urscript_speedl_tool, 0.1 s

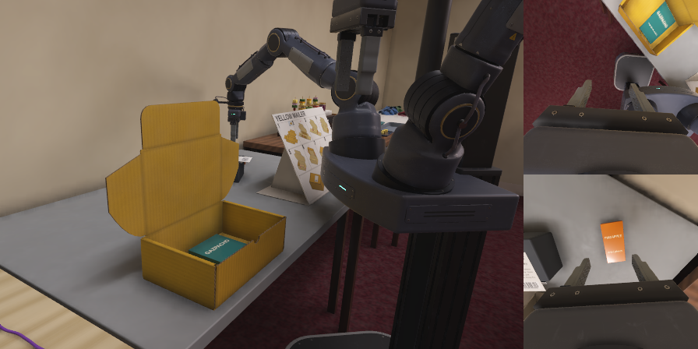R -102 283 1522, 0 100 0, 5 0 100, 77. L 132 14 538, 0 100 0, -16 0 99, 70. Base. Camera 396, 1 28 96, 100 -5 0

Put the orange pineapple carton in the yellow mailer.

speedl(in_tool([0.015, 0.025, 0.180, -0.07, 0.05, -0.26]), a=5) # right
rq_move(76) # right
speedl(in_tool([0.000, 0.000, 0.000, 0.00, 0.00, 0.00]), a=5) # left
rq_move(93) # left
set_base([0.000, 0.000, 0.00])
